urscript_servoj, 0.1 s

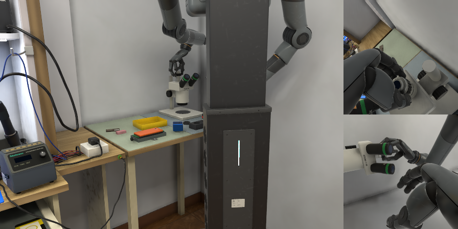R joints 20 27 -92 73 -84 -80 98, 428 -5 961, 90 -21 -38, 43 60 68, 60, tips 16 8 124, 27 85 125, 6 85 125, -13 40 66. L joints 44 1 -24 47 2 -108 144, 611 182 1002, 9 -12 -99, 44 -89 14, 32, tips 17 -23 124, 26 -71 125, 6 -72 125, -13 -40 66. Torso joints 894. Base. Camera -1078 252 1178, 97 -2 -24, -2 -100 -2
servoj([0.3441, 0.4782, -1.6088, 1.2705, -1.4648, -1.3907, 1.7119]) # right
rq_move(95) # right
set_thumb([0.016, 0.008, 0.124]) # right
set_index([0.027, 0.085, 0.125]) # right
set_middle([0.006, 0.085, 0.125]) # right
set_ring([-0.013, 0.040, 0.066]) # right
servoj([0.7712, 0.0116, -0.4249, 0.8204, 0.0353, -1.8873, 2.5083]) # left
rq_move(170) # left
set_thumb([0.017, -0.023, 0.124]) # left
set_index([0.026, -0.071, 0.125]) # left
set_middle([0.006, -0.072, 0.125]) # left
set_ring([-0.013, -0.040, 0.066]) # left
set_torso([0.894])
set_base([0.000, 0.000, 0.0000])

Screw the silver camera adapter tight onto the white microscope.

servoj([0.3439, 0.4775, -1.6089, 1.2706, -1.4649, -1.3910, 1.7105]) # right
set_thumb([0.017, 0.008, 0.124]) # right
servoj([0.7540, 0.0272, -0.4514, 0.8540, 0.0395, -1.8878, 2.4602]) # left
rq_move(215) # left
set_thumb([0.018, -0.034, 0.121]) # left
set_index([0.025, -0.065, 0.124]) # left
set_middle([0.006, -0.066, 0.123]) # left
set_ring([-0.013, -0.040, 0.064]) # left
set_base([0.000, 0.000, -0.0001])
